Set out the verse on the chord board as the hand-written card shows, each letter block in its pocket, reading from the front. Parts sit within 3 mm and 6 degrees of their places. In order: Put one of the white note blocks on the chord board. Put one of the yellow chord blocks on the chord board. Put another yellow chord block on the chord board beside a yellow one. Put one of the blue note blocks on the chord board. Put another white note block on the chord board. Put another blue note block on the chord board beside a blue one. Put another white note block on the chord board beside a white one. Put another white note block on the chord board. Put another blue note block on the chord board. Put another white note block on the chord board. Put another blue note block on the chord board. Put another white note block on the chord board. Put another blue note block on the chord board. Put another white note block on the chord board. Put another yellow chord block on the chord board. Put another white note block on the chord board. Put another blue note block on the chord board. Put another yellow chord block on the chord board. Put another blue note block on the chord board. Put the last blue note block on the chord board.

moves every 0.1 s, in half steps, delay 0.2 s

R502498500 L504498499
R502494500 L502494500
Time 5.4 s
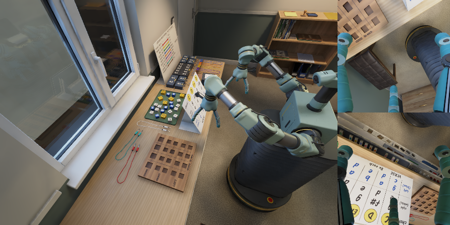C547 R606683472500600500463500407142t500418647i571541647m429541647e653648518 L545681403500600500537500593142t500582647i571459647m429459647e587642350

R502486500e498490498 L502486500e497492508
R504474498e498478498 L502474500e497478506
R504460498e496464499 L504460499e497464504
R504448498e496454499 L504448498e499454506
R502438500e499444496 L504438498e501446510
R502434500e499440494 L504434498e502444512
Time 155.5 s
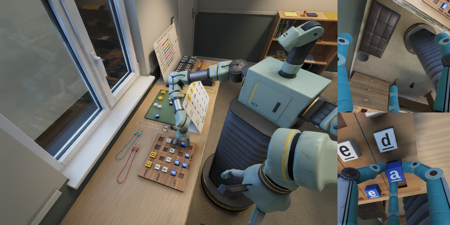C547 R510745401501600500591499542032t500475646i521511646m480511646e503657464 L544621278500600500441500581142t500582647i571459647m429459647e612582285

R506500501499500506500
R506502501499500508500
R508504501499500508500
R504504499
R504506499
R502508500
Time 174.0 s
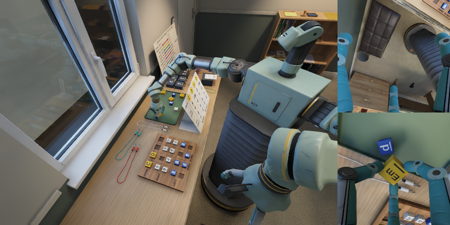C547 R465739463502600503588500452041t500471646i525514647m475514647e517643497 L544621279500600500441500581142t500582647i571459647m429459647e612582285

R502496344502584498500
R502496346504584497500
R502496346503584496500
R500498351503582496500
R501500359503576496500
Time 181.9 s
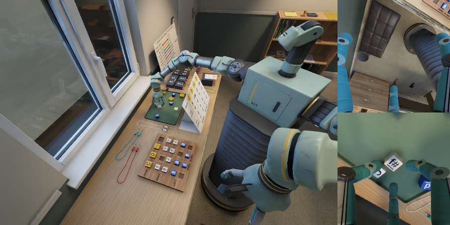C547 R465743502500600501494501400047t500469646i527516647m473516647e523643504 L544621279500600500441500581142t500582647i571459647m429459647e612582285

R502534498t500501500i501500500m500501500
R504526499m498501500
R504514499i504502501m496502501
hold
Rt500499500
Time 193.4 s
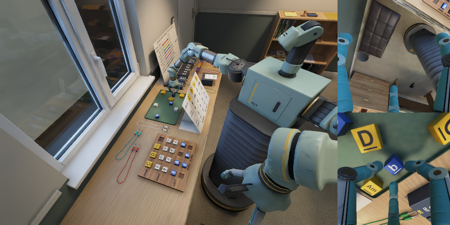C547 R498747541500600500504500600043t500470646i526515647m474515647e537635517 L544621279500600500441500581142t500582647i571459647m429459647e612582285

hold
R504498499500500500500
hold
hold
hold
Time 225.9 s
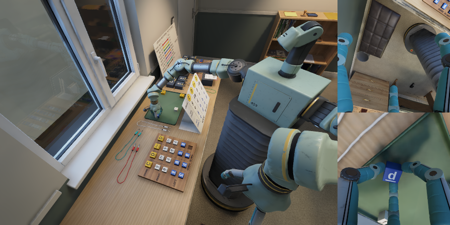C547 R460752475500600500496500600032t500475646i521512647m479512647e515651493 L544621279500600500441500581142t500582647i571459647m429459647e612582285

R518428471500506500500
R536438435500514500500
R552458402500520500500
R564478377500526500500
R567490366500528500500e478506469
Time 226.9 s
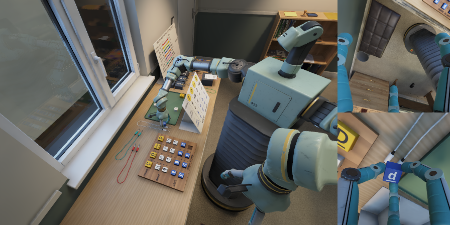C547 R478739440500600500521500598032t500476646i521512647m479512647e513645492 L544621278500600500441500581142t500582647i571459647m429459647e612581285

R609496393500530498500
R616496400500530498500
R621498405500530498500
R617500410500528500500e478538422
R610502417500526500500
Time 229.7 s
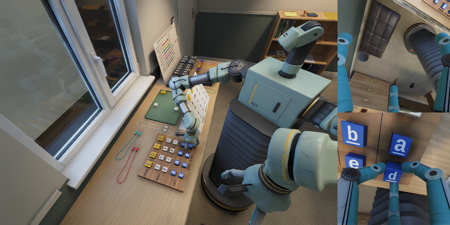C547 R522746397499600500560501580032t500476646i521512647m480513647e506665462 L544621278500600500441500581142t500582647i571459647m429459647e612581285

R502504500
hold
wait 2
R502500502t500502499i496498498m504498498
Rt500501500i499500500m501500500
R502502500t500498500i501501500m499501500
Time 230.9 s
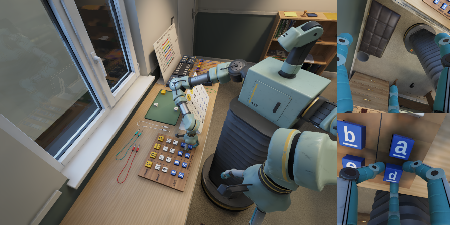C547 R522749397499600500560501580037t500473646i523513647m478514647e506667462 L544621278500600500441500581142t500582647i571459647m429459647e612581285

R502430500500506500500
R498406502500512500500
R493384509502516500500i500500499
R482376518502518498500
R466398533502518498500
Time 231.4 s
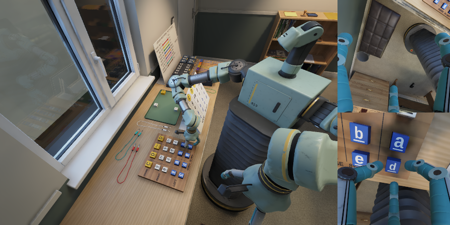C547 R522738397499600500562501578044t500470647i526515647m474515647e505662463 L544621278500600500441500581142t500582647i571459647m429459647e612581285

R451432545500518498500
R450466547500514498500
R457486540
R475494523502504500500
R489498510
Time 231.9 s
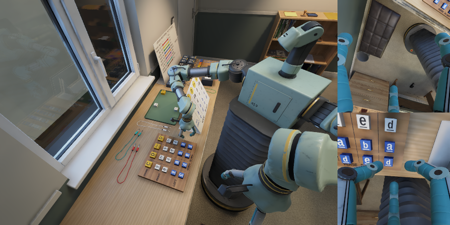C547 R514719404500600500572500569044t500470646i526515646m474515647e504650473 L545621278500600500441500581142t500582647i571459647m429459647e612581285

hold
hold
hold
hold
hold
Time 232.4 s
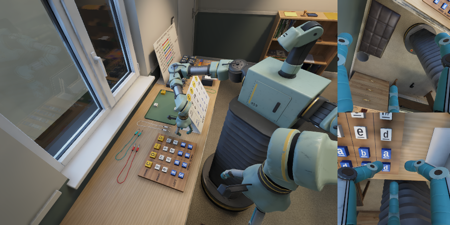C547 R511719407500600501573499568044t500470646i526515646m474515647e505648476 L544621278500600500441500581142t500582647i571459647m429459647e612581285

hold
hold
hold
hold
hold
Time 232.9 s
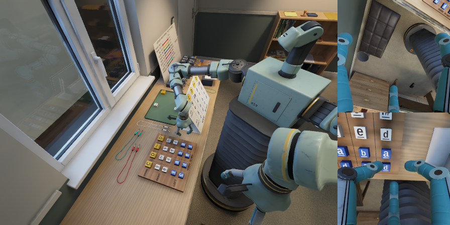C547 R511719407500600501573499568044t500470646i526515646m474515647e505648476 L544621279500600500441500581142t500582647i571459647m429459647e612581285

hold
hold
hold
hold
hold
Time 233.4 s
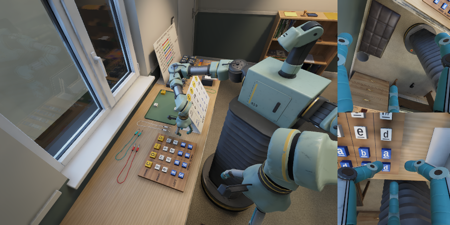C547 R511719407500600501573499568044t500470646i526515646m474515647e505648476 L544621278500600500441500581142t500582647i571459647m429459647e612581285

done
